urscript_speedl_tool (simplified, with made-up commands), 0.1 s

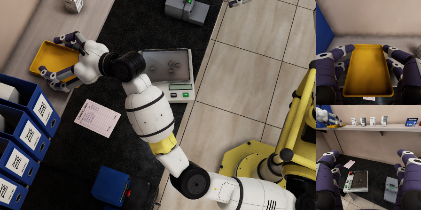R 334 1456 1146, -98 22 -4, -3 4 100, 202, tips 29 -117 235, 29 116 235, -29 116 235, -29 -116 235. L -362 1367 700, -84 45 31, 34 -1 94, 98, tips 29 62 234, 29 -62 234, -29 -79 234, -29 79 235. Camera 2077, 1 93 35, 100 -1 0

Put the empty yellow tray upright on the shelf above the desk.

right: speedl(in_tool([0.000, 0.000, 0.000, 0.00, 0.00, 0.00]), a=5)
right: rq_move(0)
right: set_thumb([0.000, 0.000, 0.000])
right: set_index([0.000, 0.000, 0.000])
right: set_middle([0.000, 0.000, 0.000])
right: set_ring([0.000, 0.000, 0.000])
left: speedl(in_tool([0.011, 0.006, -0.003, 0.00, 0.00, 0.00]), a=5)
left: rq_move(85)
left: set_thumb([0.000, 0.120, 0.000])
left: set_index([0.000, -0.120, 0.000])
left: set_middle([0.000, -0.109, 0.050])
left: set_ring([0.000, 0.101, 0.040])
